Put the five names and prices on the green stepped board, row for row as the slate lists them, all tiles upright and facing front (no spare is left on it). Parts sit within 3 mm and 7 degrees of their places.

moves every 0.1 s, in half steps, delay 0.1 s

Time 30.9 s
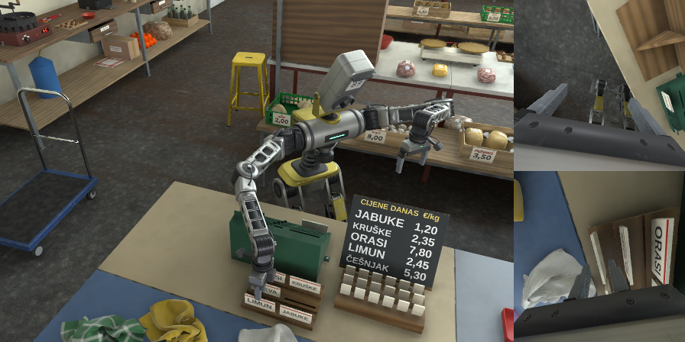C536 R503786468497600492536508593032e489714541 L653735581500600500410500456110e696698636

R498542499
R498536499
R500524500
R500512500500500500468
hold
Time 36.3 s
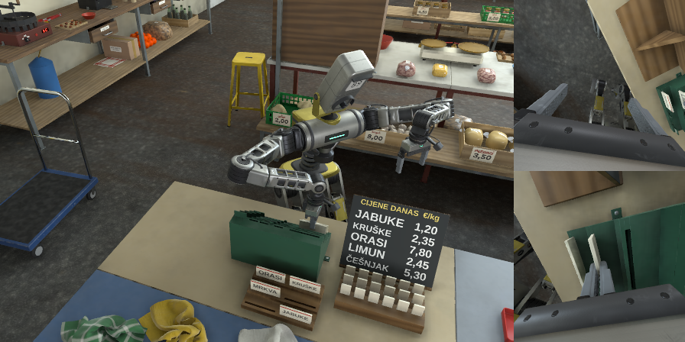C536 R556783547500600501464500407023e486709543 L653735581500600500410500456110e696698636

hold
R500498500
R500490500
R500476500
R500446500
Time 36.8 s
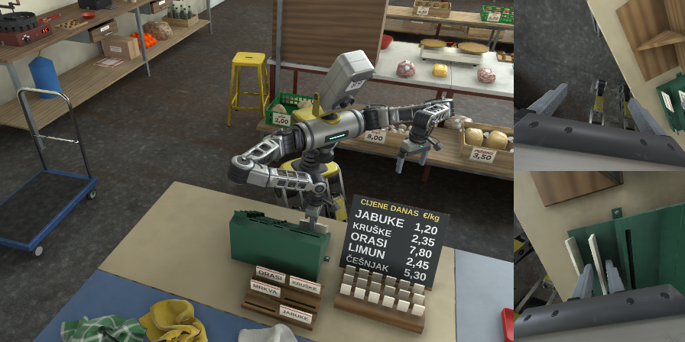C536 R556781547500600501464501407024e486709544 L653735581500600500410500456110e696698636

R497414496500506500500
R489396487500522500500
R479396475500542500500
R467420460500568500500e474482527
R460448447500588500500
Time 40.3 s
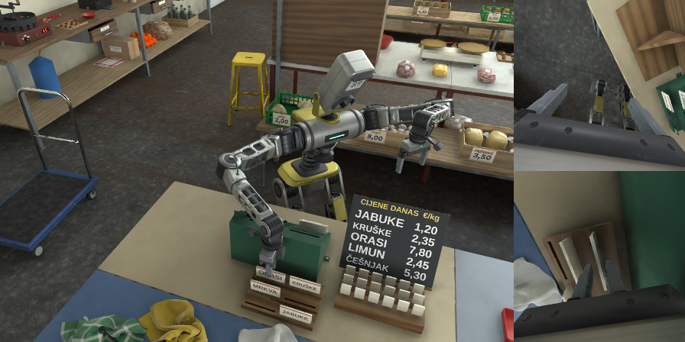C536 R513786493500600500537500593024e475713552 L653735581500600500410500456110e696698636

R500512500500500500476e501508498
R500506500e496512503
Re496508503
hold
hold
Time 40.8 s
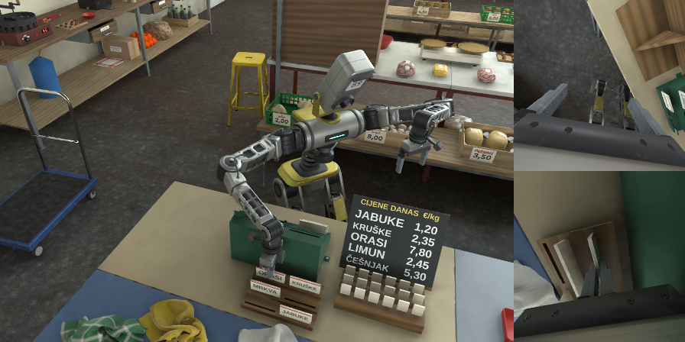C536 R513789493500600500536500593005e475715552 L653735581500600500410500456110e696698636

R500498500
R500496500
R500488500
R500474500
R500442500
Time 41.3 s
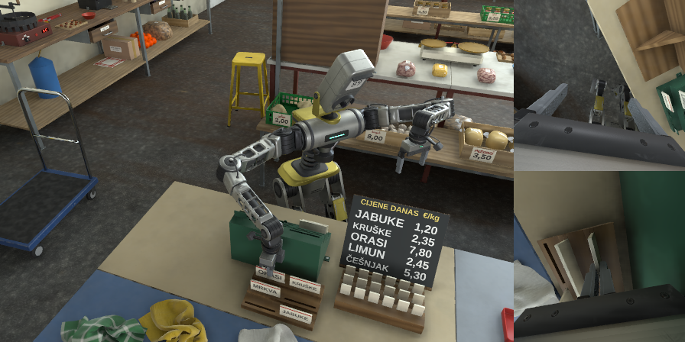C536 R513788493500600500537500593005e475715552 L653735581500600500410500456110e696698636

R500412500
R500390500
R500382500
R503380504499492502500e504470502
R509388509499480502500e507468499
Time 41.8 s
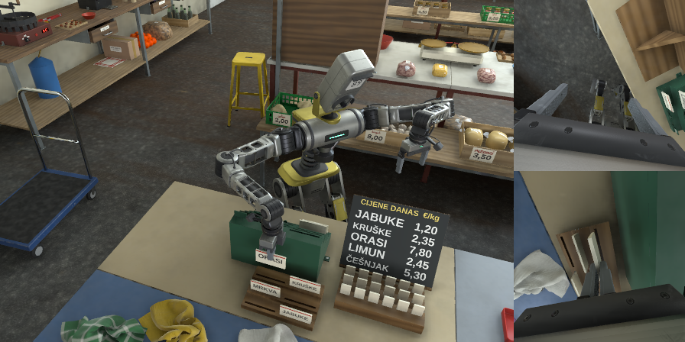C536 R513764493501600500536500593005e473711554 L653735581500600500410500456110e696698636

R518412521502456501500e507474499
R530444532502432501500
R537474541502416501500
R540492544502406501500
R542500545500402500500
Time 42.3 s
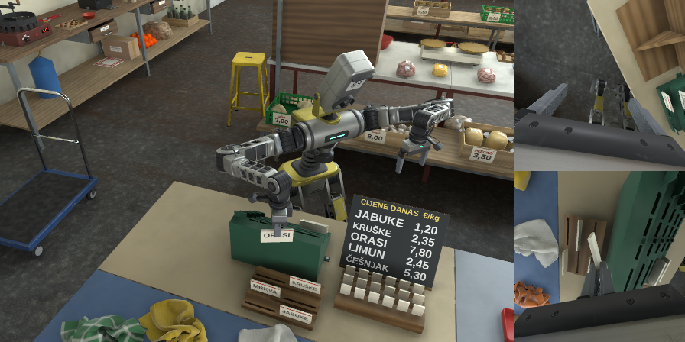C536 R519744500500600500488500599005e474705554 L653735581500600500410500456110e696698636

R542500545500402500500
R542500545502402501500e499494502
R542500545502402501500
R542500545500402500500
R541502547501402498500
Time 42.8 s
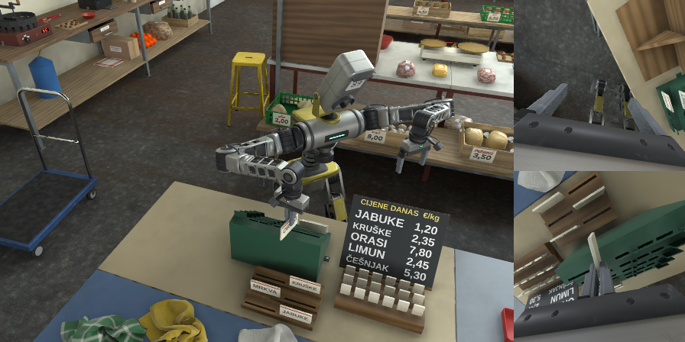C536 R530743512500600500413500550005e474705554 L653735581500600500410500456110e696698636

R542500545503404499500
R542500545502404501500e515488490
R542502545500402500500e514486491
R542506545500402500500
R542528545500404500500
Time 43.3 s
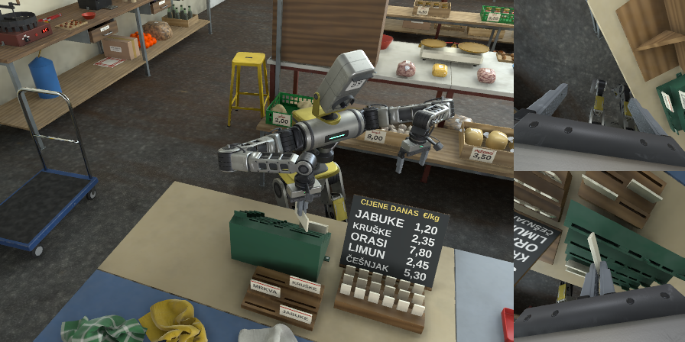C536 R543744526500600500412500453005e477703551 L653735581500600500410500456110e696698636

R538554543500408500500
R531576535500424500500
R522584526501444498500
R513564514501470498500
R504536505500490500500e501502498
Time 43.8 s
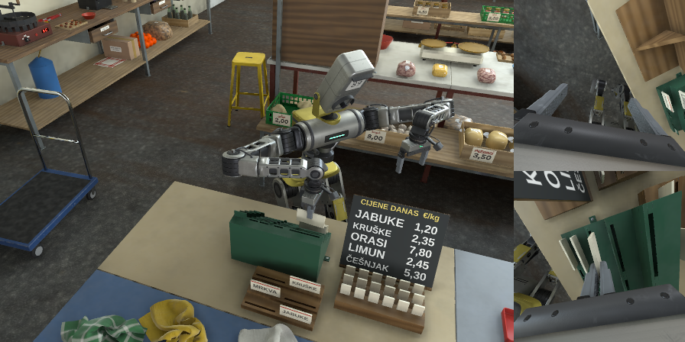C536 R551761535500600500463500407005e480708548 L653735581500600500410500456110e696698636

R499514502500498500500
R500502500
hold
hold
R500514500
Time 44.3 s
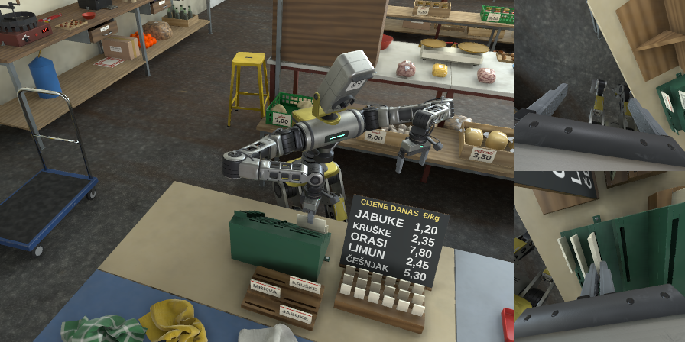C536 R551764536500600500465500407005e480707548 L653735581500600500410500456110e696698636

R497526501
R497526501
R500518500
R502518501
R500518500
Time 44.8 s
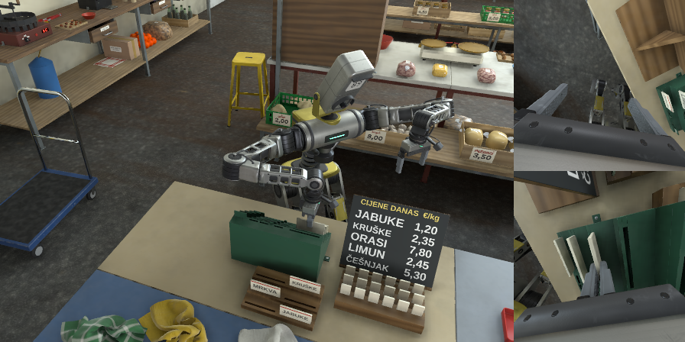C536 R551770536500600500464500407005e480709548 L653735581500600500410500456110e696698636

R500514500
R500510500
hold
hold
R500504500500500500519
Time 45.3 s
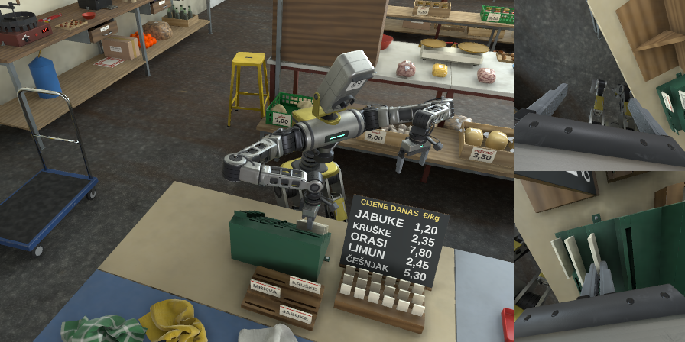C536 R551772536500600500464500407005e480710547 L653735581500600500410500456110e696698636

hold
hold
hold
R500496500
R500490500
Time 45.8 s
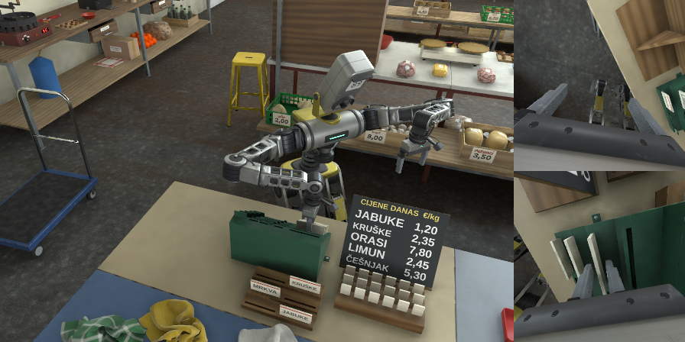C536 R551772536500600500464500407024e480710547 L653735581500600500410500456110e696698636

R500476500
R500444500500502500500
R500414496500506500500
R499402486500522500500
R495406475500542500500e510462503
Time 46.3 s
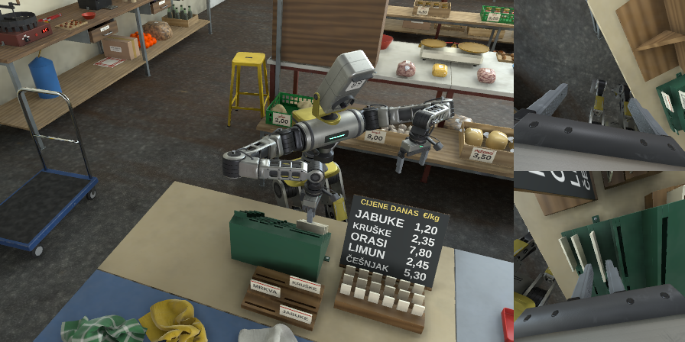C536 R551755534500600500457500409024e480705548 L653735581500600500410500456110e696698636

R494434460502566501500
R492464448500586500500
R490488442500596500500
R490498442500598500500
R493502442500598500500
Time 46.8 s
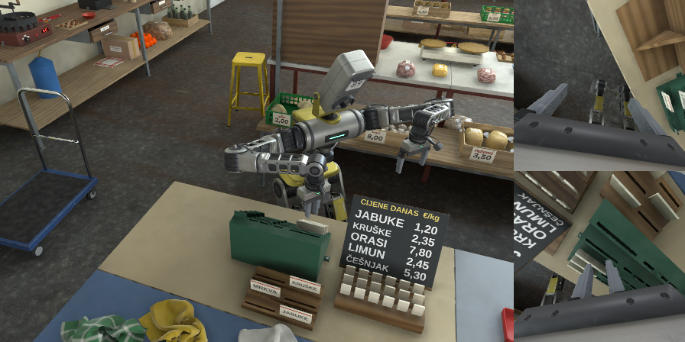C536 R549745523500600501410500457024e482701548 L653735581500600500410500456110e696698636

R493500442500598500500e513490493
R491500441498598499500e514486494
R490500442498598499500
R490500442500598500500
R491500441500596500500
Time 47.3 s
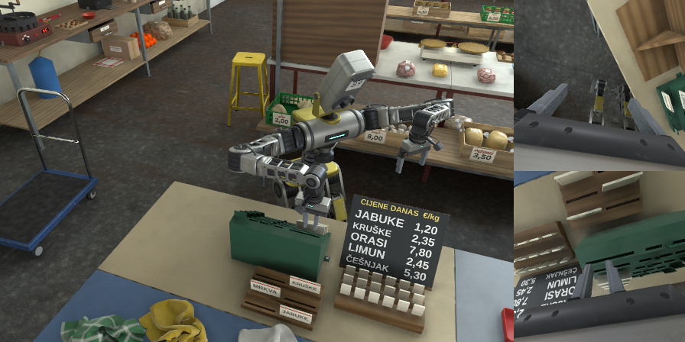C536 R546746505501600501416500555024e487699545 L653735581500600500410500456110e696698636

R491502441497596501500
R492508443497598501500
R492530443500598500500e525498486
R490556442500596500500
R491586445498590499500
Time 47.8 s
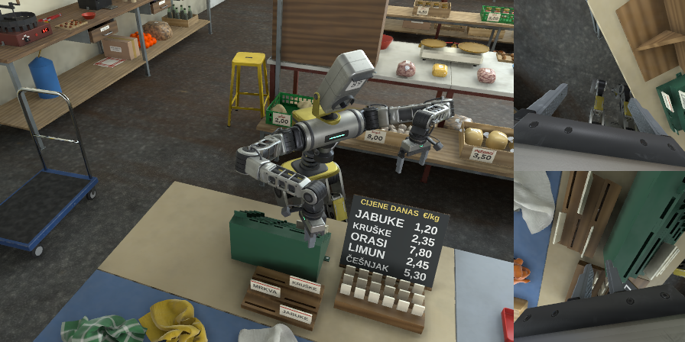C536 R544750491500600501484499599024e492699542 L653735581500600500410500456110e696698636

R493610453498580499500
R495612468500554500500
R498600483500528500500
R500568496498512499500
R500536500
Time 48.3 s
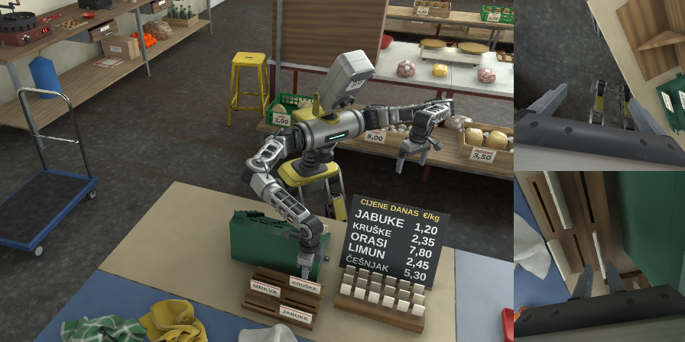C536 R542777482500600501536499593024e498708537 L653735581500600500410500456110e696698636

R500512500
R500504500
R500500500
hold
R500502500
R500518500
R499534502
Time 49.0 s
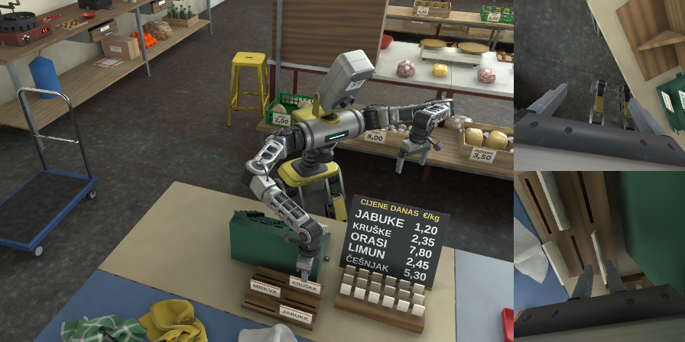C536 R542780482500600500536500593024e498710537 L653735581500600500410500456110e696698636

R499540502
R502534501
R500524500
R500512500500500500476
hold
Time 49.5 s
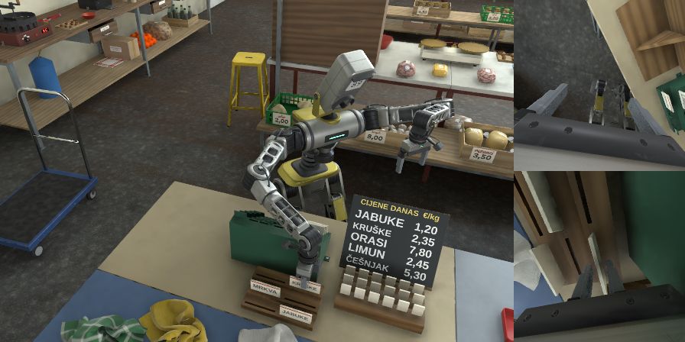C536 R542789482500600500536500593024e499713536 L653735581500600500410500456110e696698636

hold
R500500500
hold
R500498500
R500496500
R500488500
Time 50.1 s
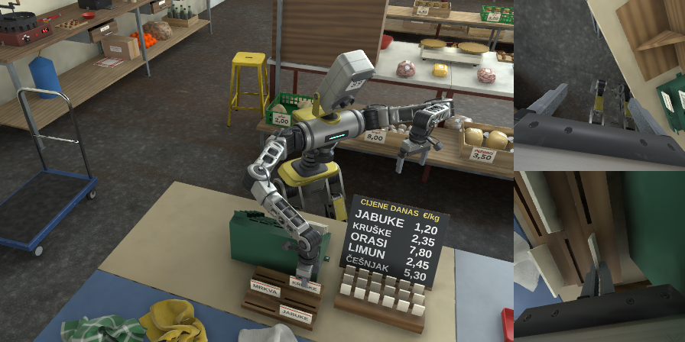C536 R542789482500600500536500593005e499713536 L653735581500600500410500456110e696698636

R500474500e499482502
R500442500
R500412500500498500500
R500390504500492500500
R501380510500482500500
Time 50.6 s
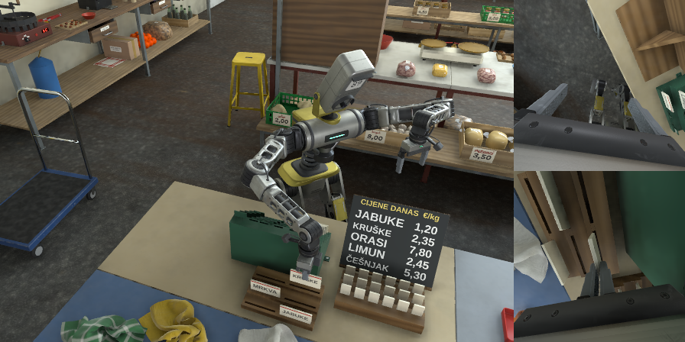C536 R542774482500600500535500594005e497706538 L653735581500600500410500456110e696698636

R503376520501458503500
R504380531501432503500
R503392540502414501500
R503410545502406501500e486470517
R505442546502402501500e484480517
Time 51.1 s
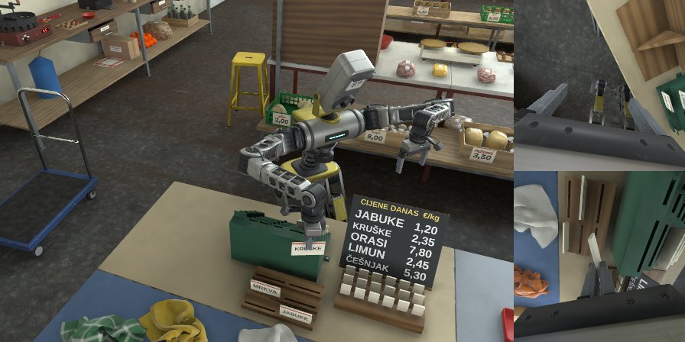C536 R543742490500600500479500598005e494696542 L653735581500600500410500456110e696698636

R506472544500402500500e482494513
R506492544500402500500
R503498545502402501500
R505500546502402501500
R506500544502402501500
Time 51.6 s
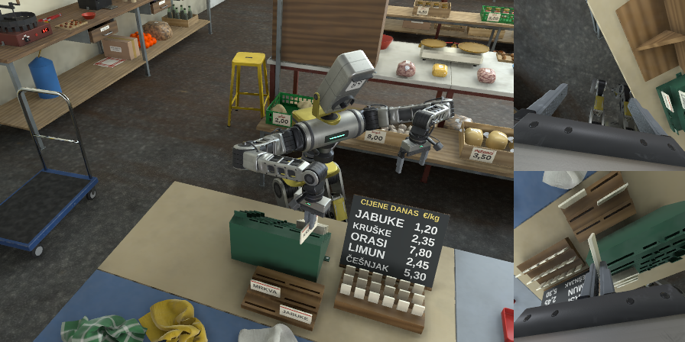C536 R544736502500600500409500542005e488697545 L653735581500600500410500456110e696698636

R506500544500402500500
R505500546500402500500e484504509
R503502545502402501500e484504509
R503504545502404501500e487506507
R504518543502404501500e485512508
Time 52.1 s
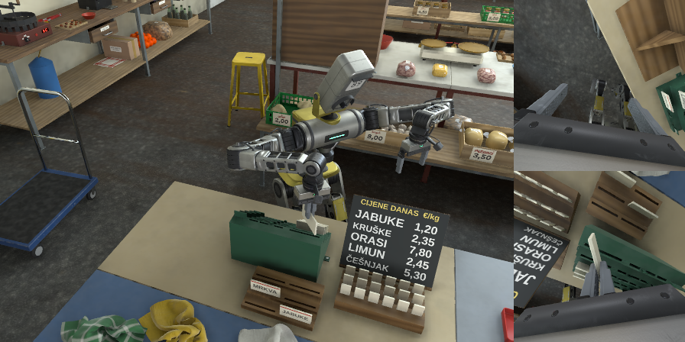C536 R546737514500600500412500453005e484699548 L653735581500600500410500456110e696698636

R504534543500406500500
R503560536500424500500
R505574525500446500500
R502562513502470501500
R500536504501488498500
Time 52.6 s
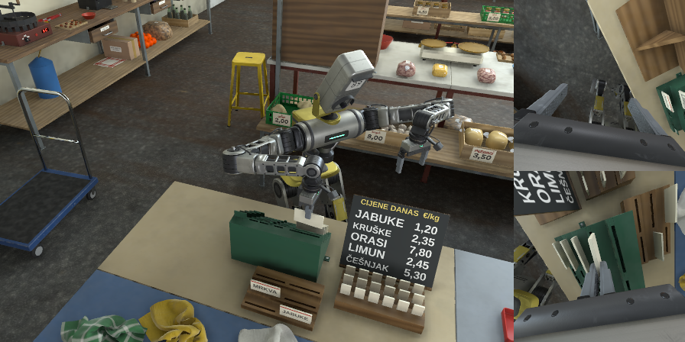C536 R547749523500600500460500409005e480704549 L653735581500600500410500456110e696698636

R499516502
R500504500500500500500
hold
hold
R500512500
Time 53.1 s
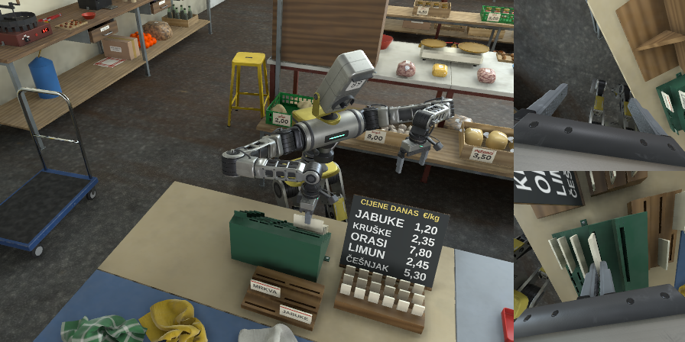C536 R547754524500600500465500406005e480706549 L653735581500600500410500456110e696698636

R500524500
R500526500
R500520500
R500518500
R500518500
